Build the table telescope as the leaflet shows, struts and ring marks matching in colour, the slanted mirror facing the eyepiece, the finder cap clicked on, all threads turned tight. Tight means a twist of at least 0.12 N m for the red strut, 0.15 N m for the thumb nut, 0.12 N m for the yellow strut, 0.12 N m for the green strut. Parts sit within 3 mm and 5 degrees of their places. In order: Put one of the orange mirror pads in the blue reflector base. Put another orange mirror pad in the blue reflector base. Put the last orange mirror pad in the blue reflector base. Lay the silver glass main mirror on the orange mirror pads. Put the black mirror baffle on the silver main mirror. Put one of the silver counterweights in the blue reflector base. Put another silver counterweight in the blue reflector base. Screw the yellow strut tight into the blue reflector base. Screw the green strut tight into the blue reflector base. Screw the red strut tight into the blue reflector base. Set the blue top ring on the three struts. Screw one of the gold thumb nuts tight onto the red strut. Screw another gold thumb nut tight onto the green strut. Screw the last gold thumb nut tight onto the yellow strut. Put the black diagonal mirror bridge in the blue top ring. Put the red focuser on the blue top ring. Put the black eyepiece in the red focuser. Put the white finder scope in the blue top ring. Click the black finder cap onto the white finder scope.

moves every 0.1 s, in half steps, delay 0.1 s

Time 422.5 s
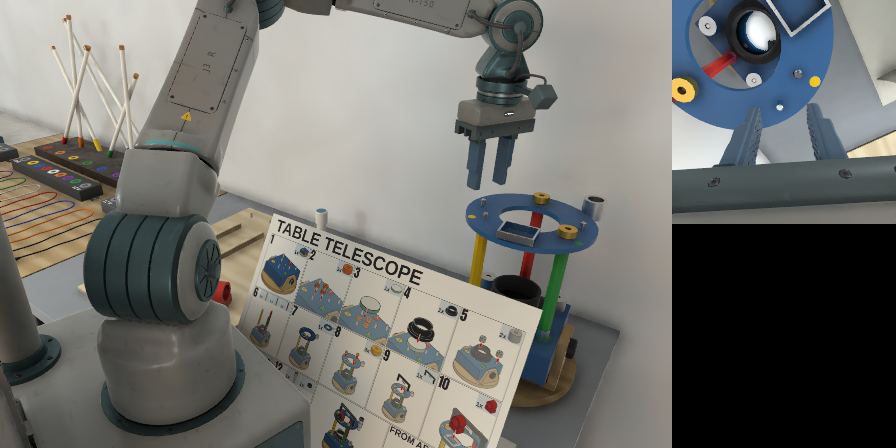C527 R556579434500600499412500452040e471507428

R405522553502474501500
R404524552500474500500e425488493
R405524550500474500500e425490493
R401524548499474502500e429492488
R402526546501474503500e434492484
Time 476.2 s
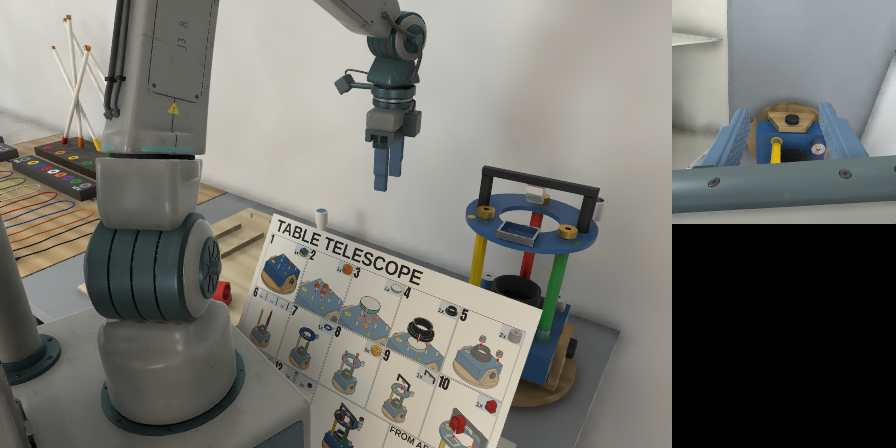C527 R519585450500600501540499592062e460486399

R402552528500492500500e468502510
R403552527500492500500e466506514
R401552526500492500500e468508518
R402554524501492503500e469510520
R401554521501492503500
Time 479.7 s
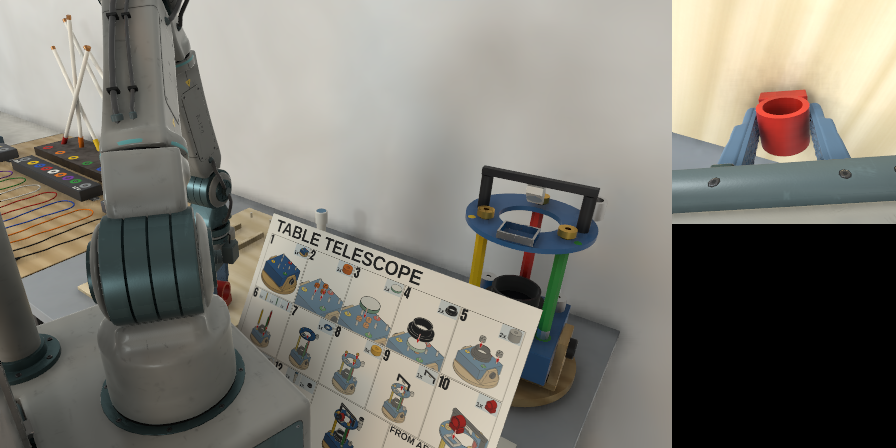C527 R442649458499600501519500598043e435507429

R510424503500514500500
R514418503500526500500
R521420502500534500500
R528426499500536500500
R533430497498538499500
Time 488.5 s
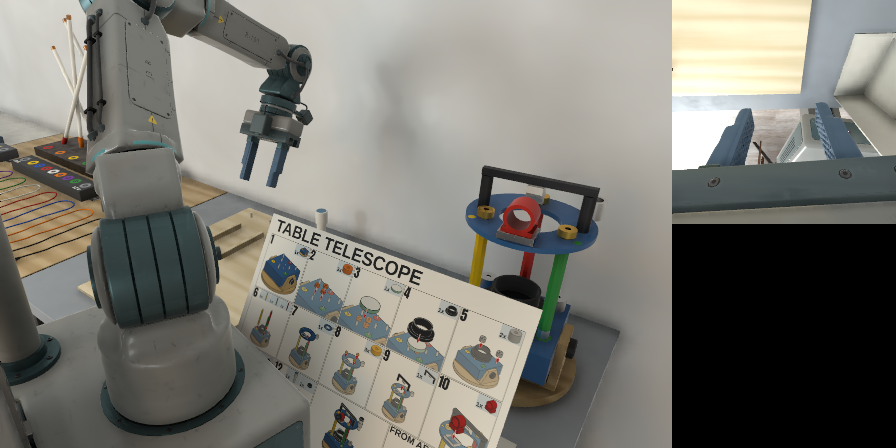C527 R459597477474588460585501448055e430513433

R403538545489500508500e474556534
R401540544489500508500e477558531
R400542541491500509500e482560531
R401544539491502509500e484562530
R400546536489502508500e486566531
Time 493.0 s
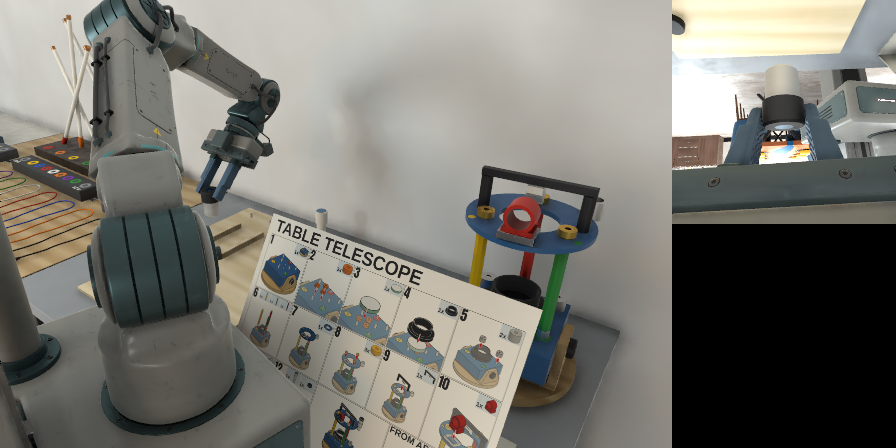C527 R439603476462572442585502447035e426524440

R581452443524498483500e500422435
R582454441526498480500e503418425
R584456442529498479500e510420420
R584458442529498479500e514424415
R584458442528498481500e520428409
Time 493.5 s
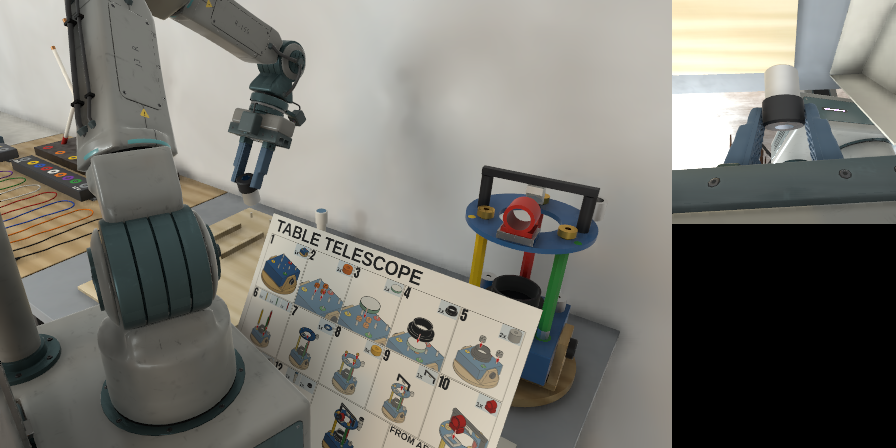C527 R461591461475588461585501447035e429503423

R584460442528500481500e525432403
R585462440531500480500e534436394
R582462441529500479500
R571468449524500483500
R560476459519500485500
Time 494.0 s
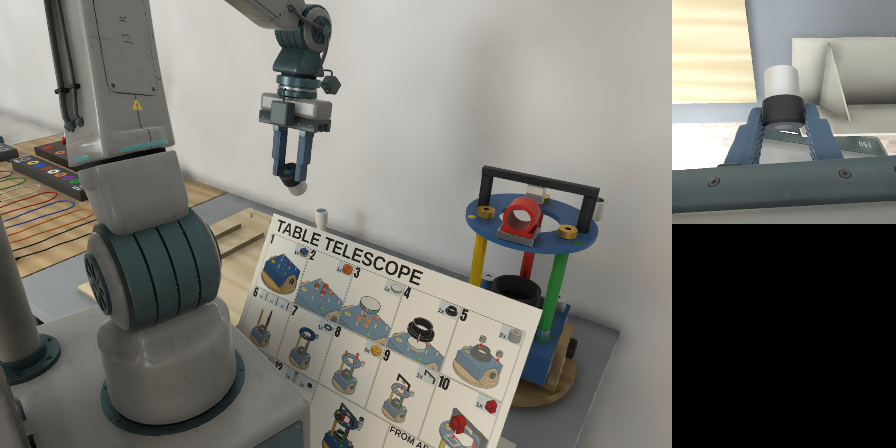C527 R482581446491598485585500448035e437486396

R552480464516498486500
R542486466512498490500e609478389
R537490472511500492500e635492387
R536490478513500493500e611504402
R531488480511500492500e572508422
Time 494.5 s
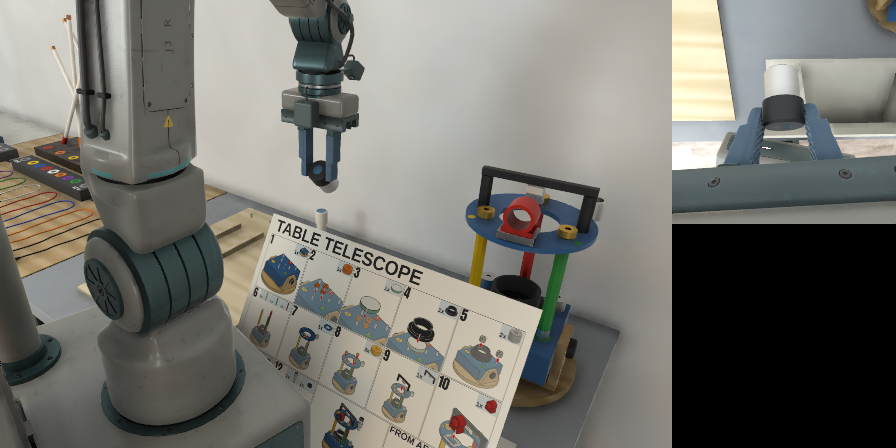C527 R494577437500600499585499448035e461479368

R529490479511500492500
R535490475511500492500
R555484459517500489500
R574478444524500483500
R586478434528500481500e526542367
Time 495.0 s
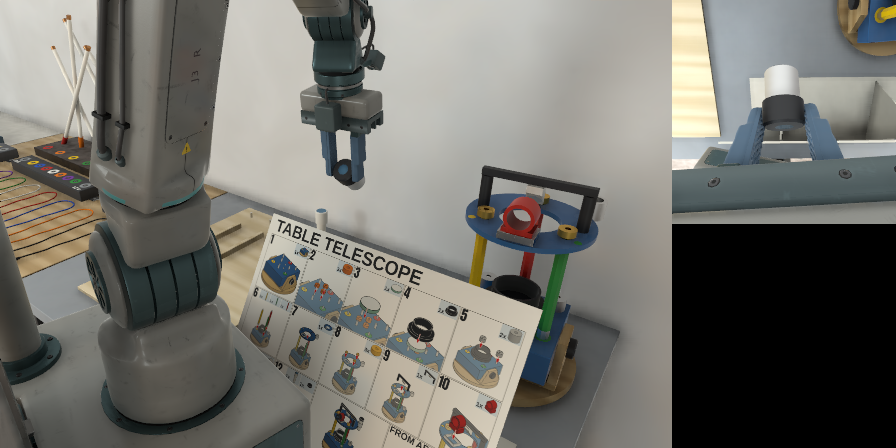C527 R505574429509599512585499448035e475482348

R588482435528498481500
R587488437528498481500
R588492435528500481500
R588498435528500481500e490558401
R589506436528500481500e496564408
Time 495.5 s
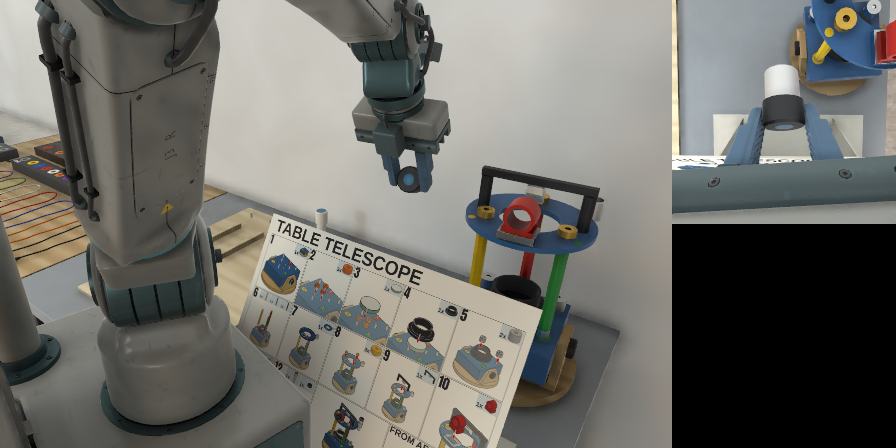C527 R529570411525589537585498448035e477494316

R588520437530500482500
R584528442528500481500
R575540451524500483500
R565548461517500489500
R549542480510502494500
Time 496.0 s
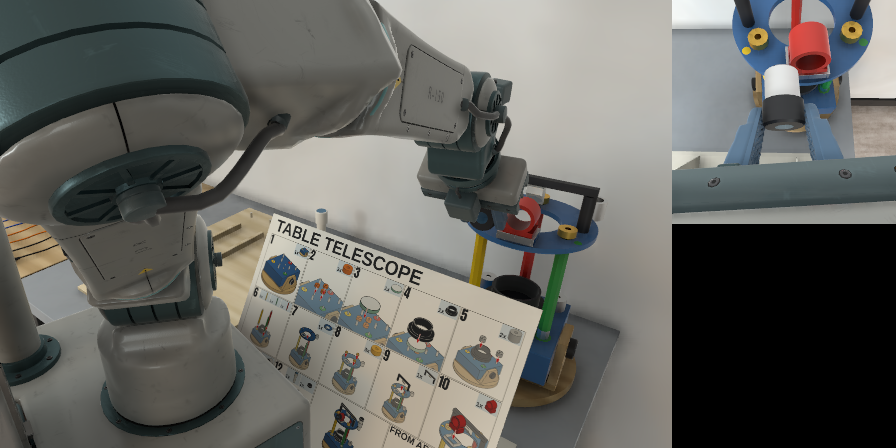C527 R550577396538573557585497448035e477511295

R533530497
R516514504
hold
hold
hold
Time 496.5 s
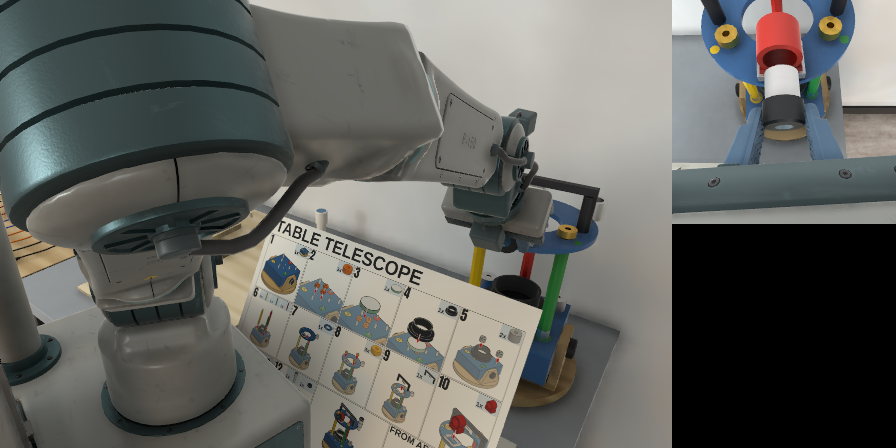C527 R556582395540571559585497447035e482514294

hold
hold
hold
R503498504
R504496506e508506497
R504494506e508506497
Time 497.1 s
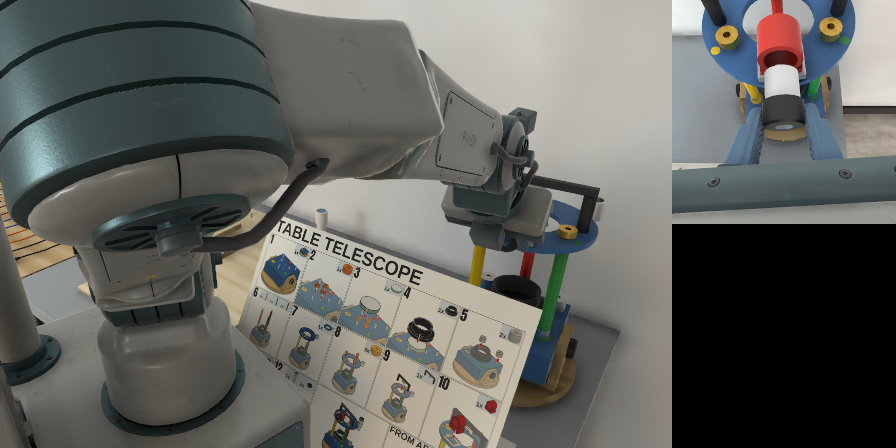C527 R557582395539571559585497447035e482514295

R504494505e506502501
R504496505e506498505
R505498507e508496506
R504500509e509494509
R506500510e509494509
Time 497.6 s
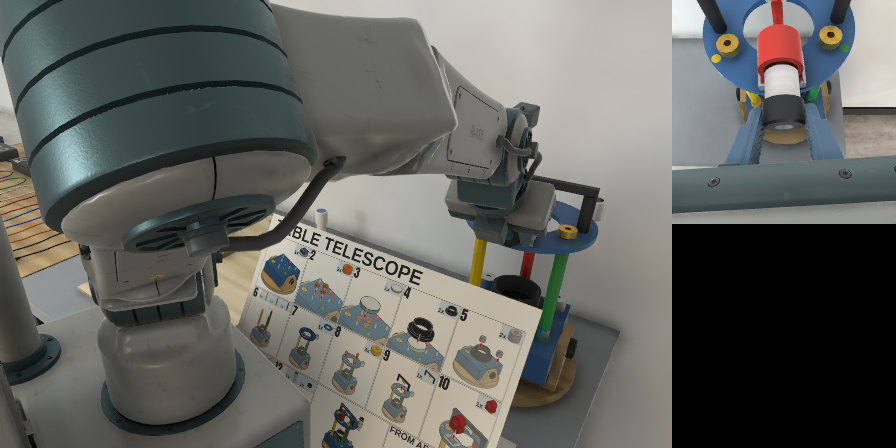C527 R558581397539571559585497447035e484514295

R506500510e509496509
R506498510e509496509
R506500510e509494509
R506500510e509494509
R506500510e509494509
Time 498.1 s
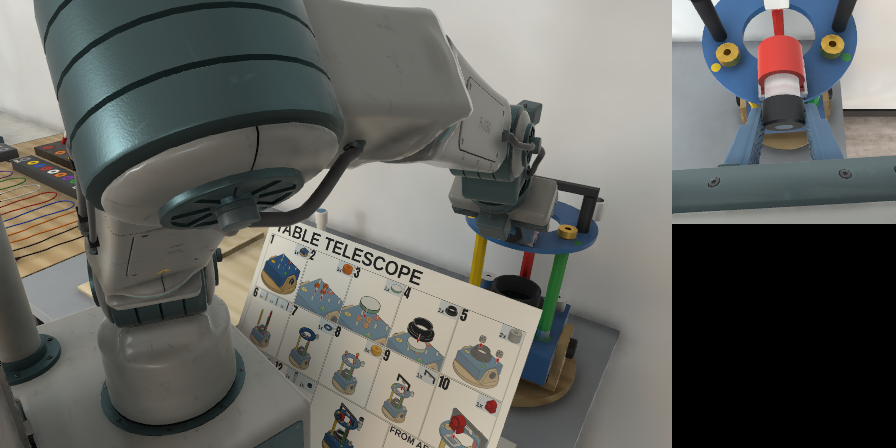C527 R559581400539571559585497447035e486513298

R504500509e509496509
R506500510e509496509
R506498510e508496511
R506498510e508496511
R504500509e509496509
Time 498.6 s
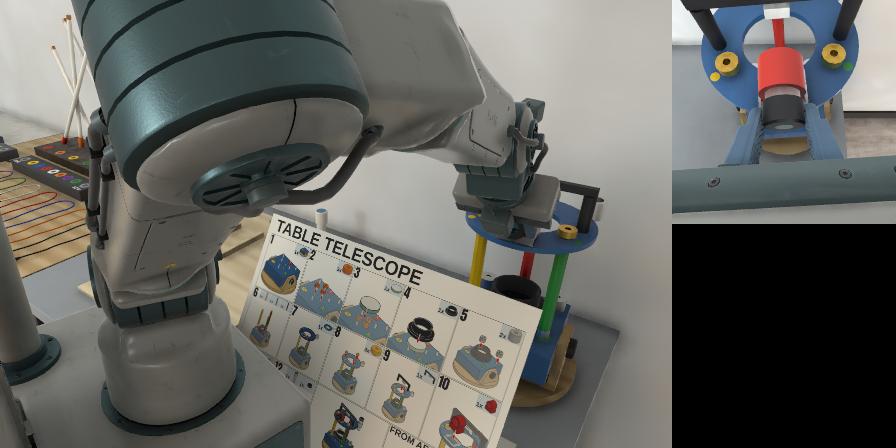C527 R561581402539571559585497447035e489512300

R504500509e509496509
R505500507e505496507
Re503498504
hold
R500500500
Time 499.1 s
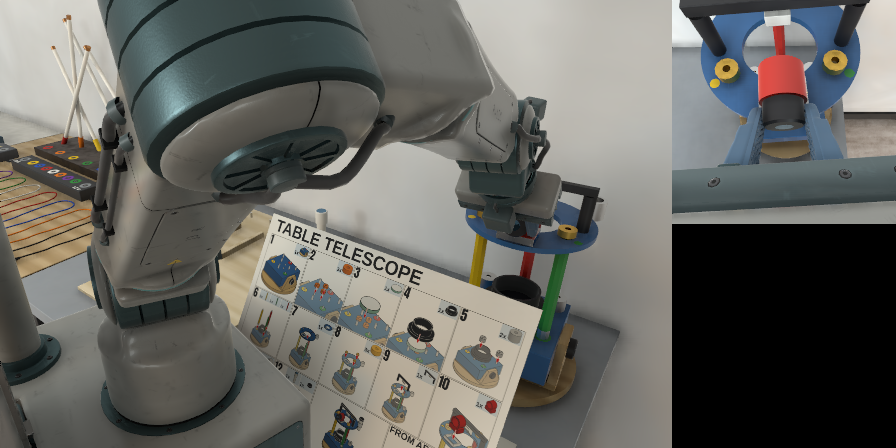C527 R562581404539571559585497447035e490511302

hold
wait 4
R500500500500500500513
hold
hold
hold
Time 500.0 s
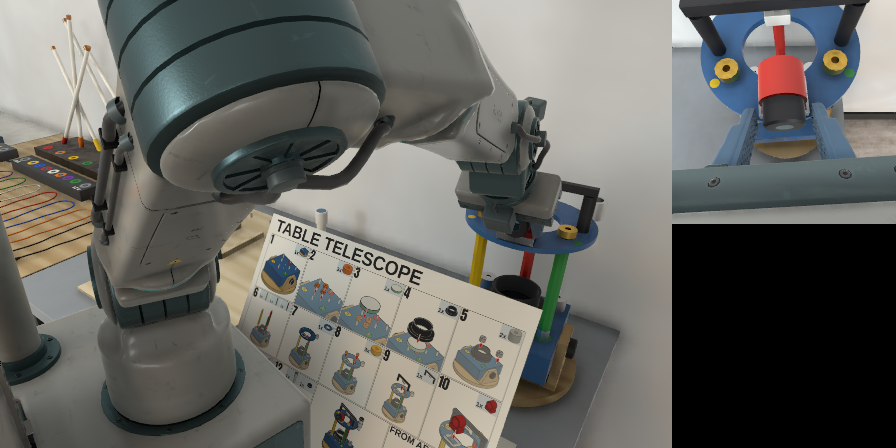C527 R562581404539571559585497447048e490511302

R497494496
R487476482
R473460473
R451450482
R432452505497498501500
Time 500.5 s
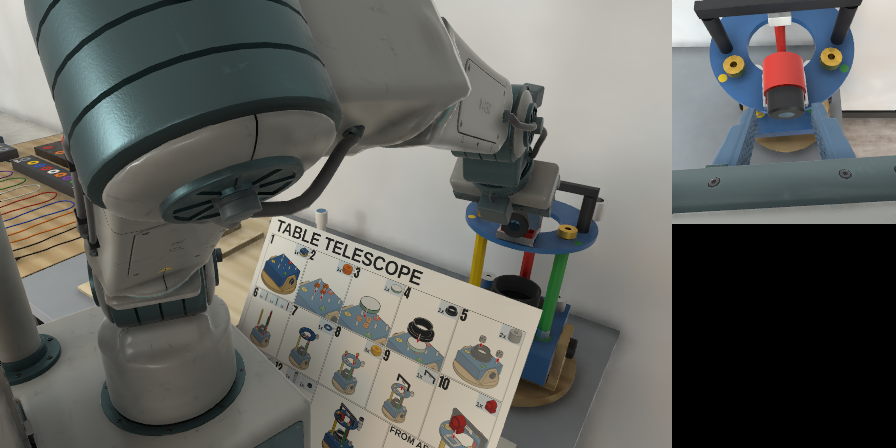C527 R558575400540571559585497447048e486512298

R416460531493498505500
R410470548489500508500e467454535
R411482560486500509500e477448549
R412488565488500510500e483448559
R414494571488500510500e489448564
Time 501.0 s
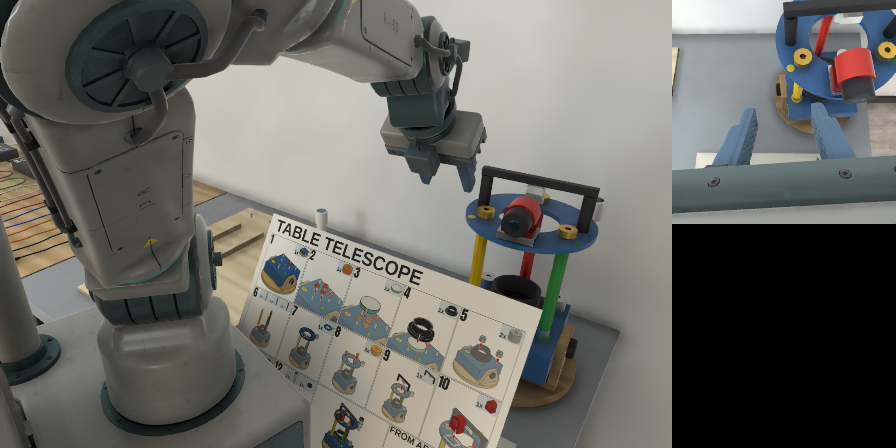C527 R536567410536577553585497447048e474503303

R418498572488500510500
R420504576488498510500
R423508580488498510500
R427512581488500510500e500456597
R430516583488500510500e498460605
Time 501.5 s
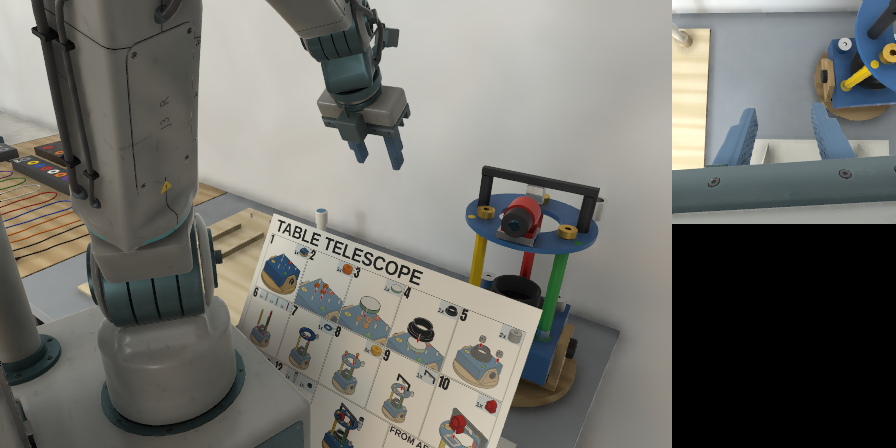C527 R515567430529585544585498448048e472489324

R435520583488500510500e489464613
R438526585489500508500e476468620
R442530587489500508500
R445534589486498509500
R450536589486498509500
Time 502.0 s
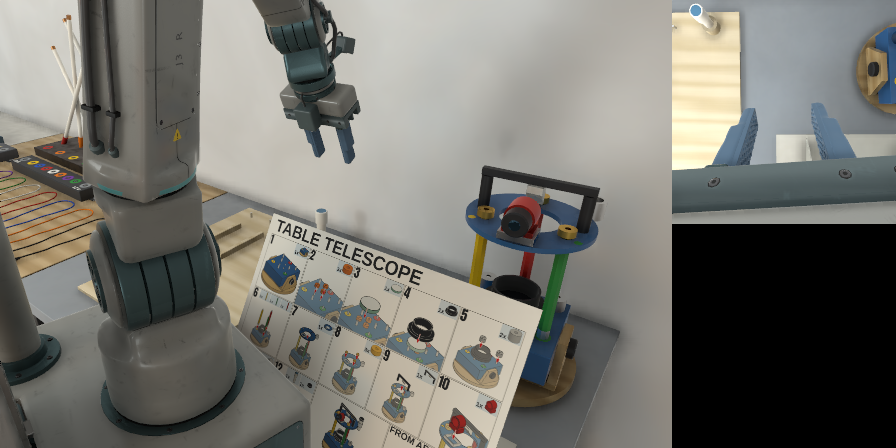C527 R498574453522592533585499448048e467480355

R456538590489500508500
R462542591491500509500
R467550591490500511500
R474556590488500510500
R479558588488500510500
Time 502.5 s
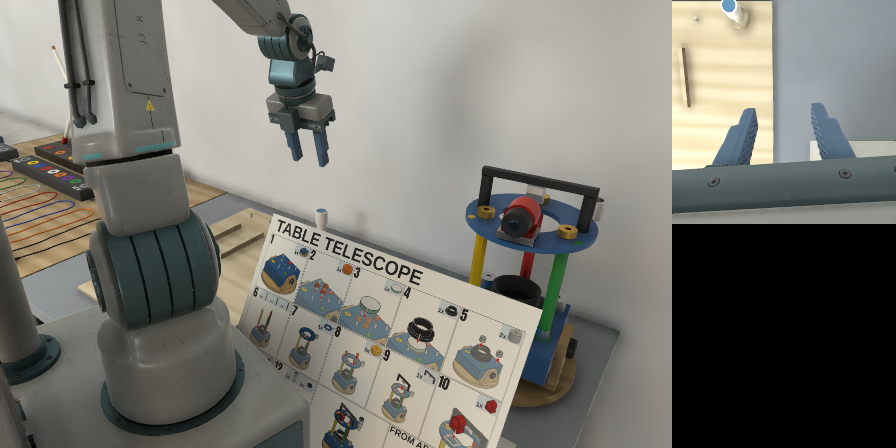C527 R487586477514596523586500448048e442484394

R485562587488500510500
R492564586488500510500
R497568584488500510500
R504570581488502510500
R512572578488502510500e522590592
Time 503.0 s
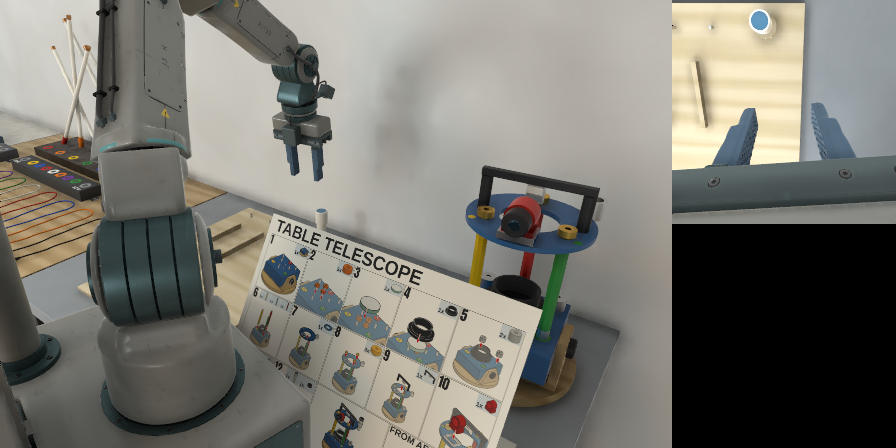C527 R484603500506599511586500448048e440502424

R517570576489500508500
R520570571491500509500
R523566561492500507500
R524554549
R518538534
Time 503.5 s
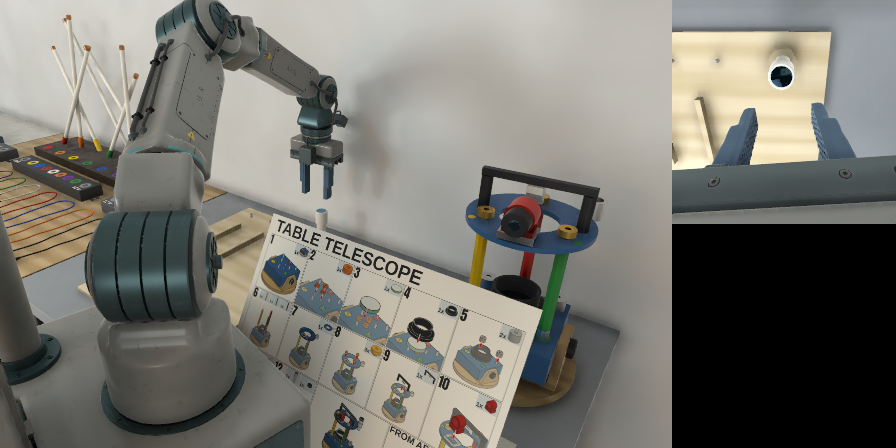C527 R489621518499600501585501448048e449526446

R509518518
hold
hold
R503516499501500498500
R503536499
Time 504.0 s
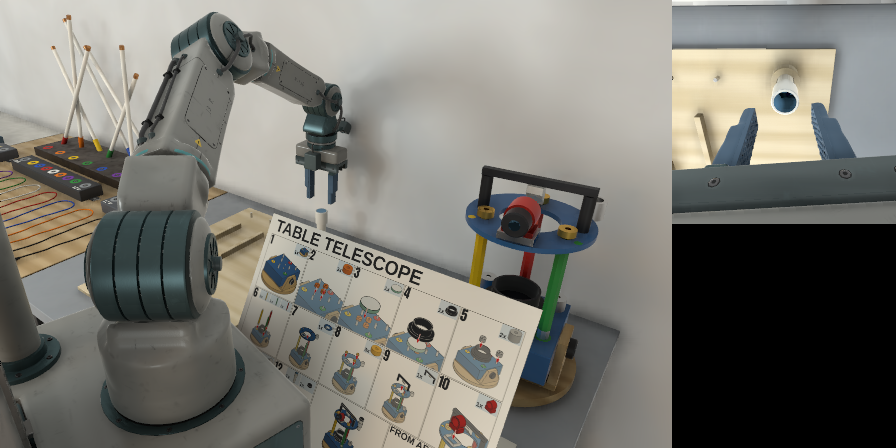C527 R491625522499600501585501448048e453533449

R502548501
R500546500
R500540500
R500532500
R500518500
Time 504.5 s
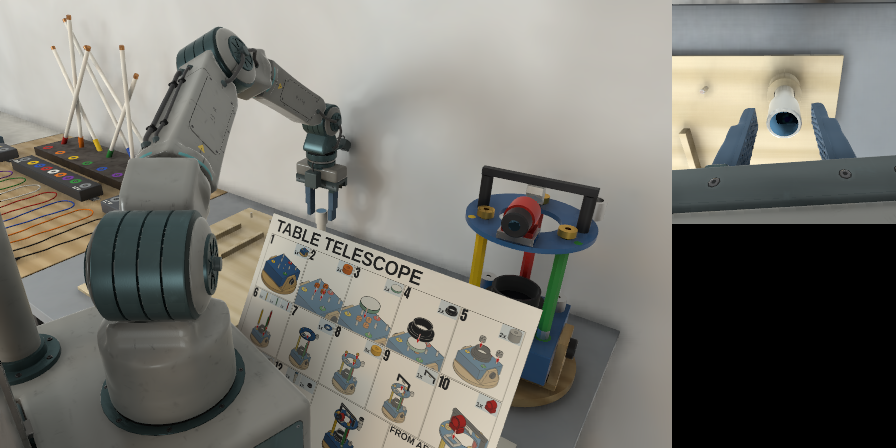C527 R491636522500600501585501448048e453539452

R501506498
hold
hold
R500500500500500500471
hold
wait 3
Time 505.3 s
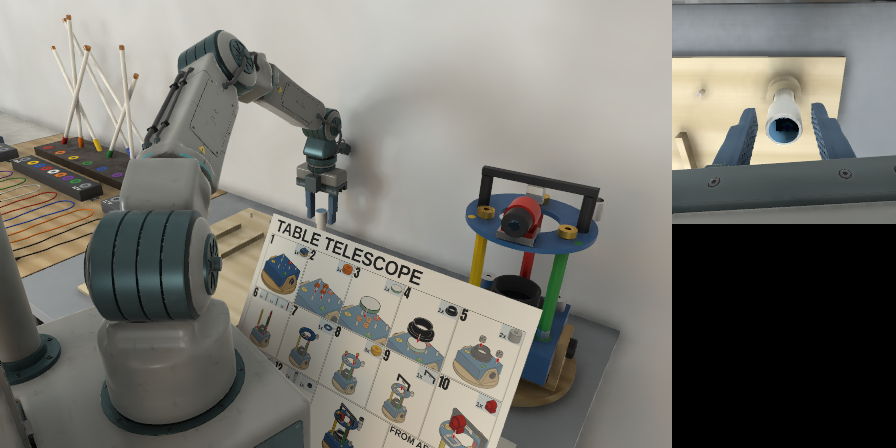C527 R491638522500600502585501448047e453540452

hold
R500494500
R501472498e489488495
R505446496e490474488
R521430481
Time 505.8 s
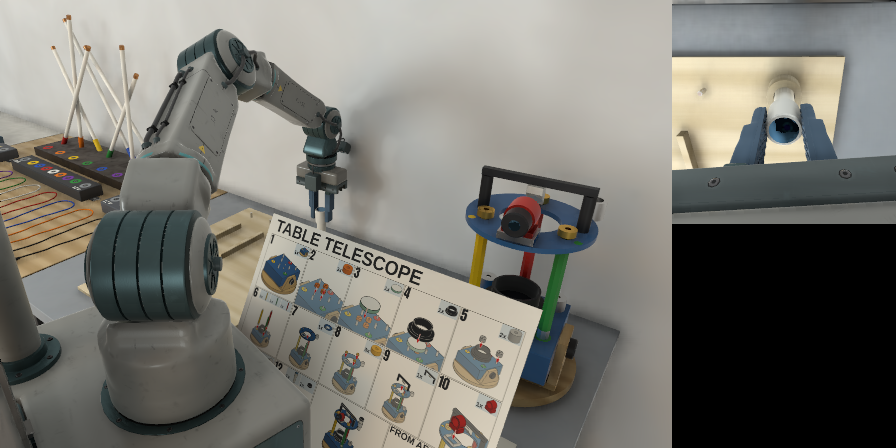C527 R491636522500600501585501448029e453539452

R543422464
R561424451
R566428446
R568434443
R570436442
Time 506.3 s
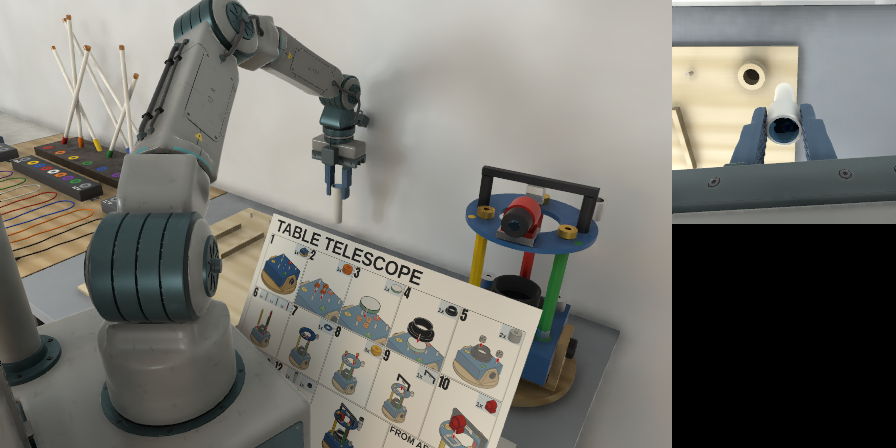C527 R503617512500600502585501448029e456525445

R574438439
R574440439e524462470
R572440438
R571442440
R574444439
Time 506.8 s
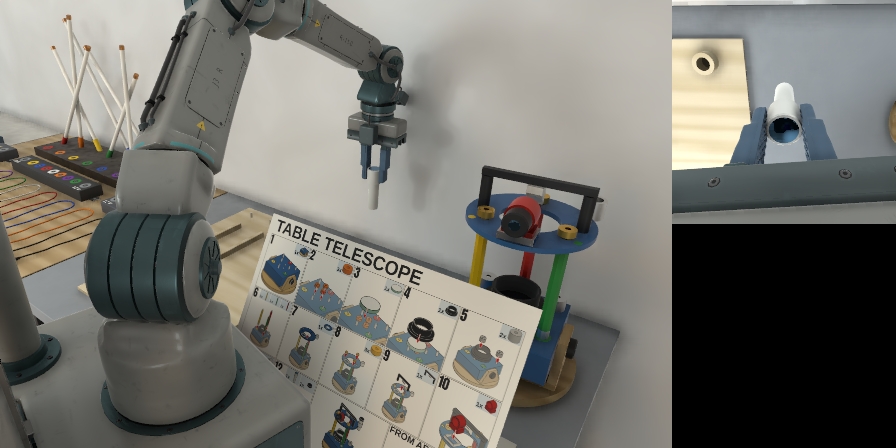C527 R522601497500600502585501448029e464513436

R577446438
R577446438
R575446437
R575446437e532488476
R575448437
